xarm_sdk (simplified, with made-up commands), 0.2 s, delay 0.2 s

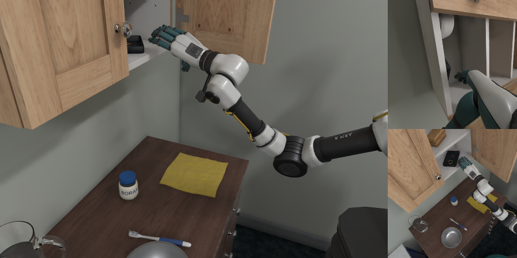R 604 -479 1307, 59 -74 -32, 67 23 70, 96, tips 15 -21 118, 21 115 119, 4 115 120, -13 116 116, -28 112 97. Camera 441 376 1551, 8 -86 -50, -99 -11 4
arm.set_servo_cartesian([603.7, -478.7, 1307.2, 114.5, 39.7, 54.6])
arm.set_gripper_position(850)
arm.move_thumb(15.5, -20.6, 117.6)
arm.move_index(21.2, 114.7, 118.7)
arm.move_middle(3.7, 115.3, 120.0)
arm.move_ring(-12.7, 115.8, 116.2)
arm.move_little(-28.1, 111.5, 97.2)

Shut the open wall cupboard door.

arm.set_servo_cartesian([575.1, -485.8, 1276.0, 105.8, 35.1, 49.3])
arm.move_thumb(15.4, -20.8, 117.5)
arm.move_middle(3.7, 115.3, 119.9)
arm.move_ring(-12.6, 115.9, 116.1)
arm.move_little(-28.5, 112.8, 95.9)
